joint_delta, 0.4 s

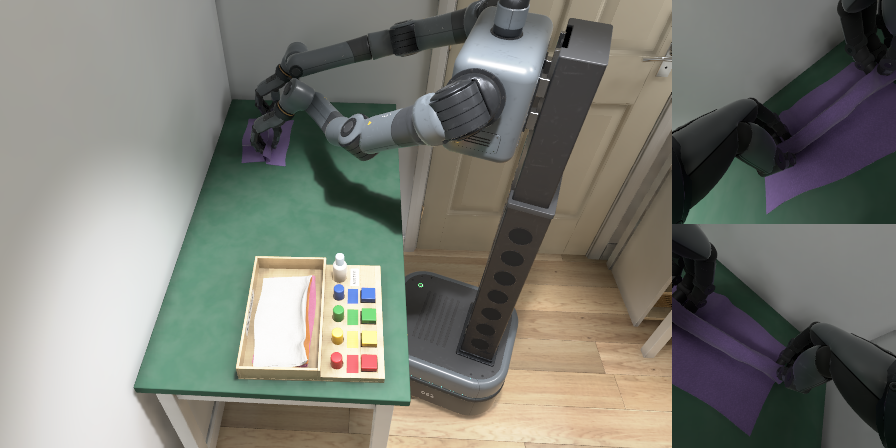R joints 59 25 -59 41 67 -38 0, 763 -165 38, -1 0 -100, 91 41 -1, 0, tips 17 46 121, 25 58 124, 6 57 124, -13 53 121. L joints 53 0 -56 43 8 -69 84, 689 -15 28, -1 1 -100, -91 -41 0, 17, tips 17 -30 124, 25 -63 125, 6 -63 125, -14 -63 121. Torso joints 710. Base. Camera -38 1127 1051, 27 -64 -72, -92 -40 0

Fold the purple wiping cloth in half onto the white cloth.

R500498500498500501500500t504524487i499482492m500490495r500500500 L507524530543524472452504t500501500i500498500m500498500r500498500 B500500500
